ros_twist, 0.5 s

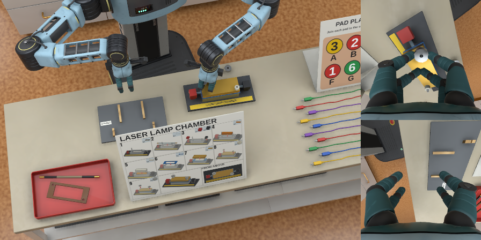R 351 -200 937, 0 0 -100, 98 -21 0, 70, tips 19 -43 131, 19 43 131, -19 43 131, -19 -43 131. L 457 83 891, 0 0 -100, -79 62 0, 21, tips 18 19 130, 19 -18 131, -19 -6 126, -19 6 126. Base. Camera 1239 -310 2625, -36 13 -92, 36 93 -1

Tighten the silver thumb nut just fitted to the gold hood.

right_twist: {linear: {x: 0.000, y: -0.001, z: 0.000}, angular: {x: 0.00, y: 0.00, z: 0.00}}
right_gripper: {position: 0.070}
right_thumb: {thumb_x: 0.000, thumb_y: 0.000, thumb_z: 0.000}
right_index: {index_x: 0.000, index_y: 0.000, index_z: 0.000}
right_middle: {middle_x: 0.000, middle_y: 0.000, middle_z: 0.000}
right_ring: {ring_x: 0.000, ring_y: 0.000, ring_z: 0.000}
left_twist: {linear: {x: 0.000, y: 0.000, z: 0.000}, angular: {x: 0.00, y: 0.00, z: -0.10}}
left_gripper: {position: 0.006}
left_thumb: {thumb_x: 0.000, thumb_y: 0.000, thumb_z: 0.000}
left_index: {index_x: 0.000, index_y: 0.000, index_z: 0.000}
left_middle: {middle_x: 0.000, middle_y: 0.000, middle_z: 0.000}
left_ring: {ring_x: 0.000, ring_y: 0.000, ring_z: 0.000}
cmd_vel: {linear: {x: 0.000, y: 0.000}, angular: {z: 0.000}}
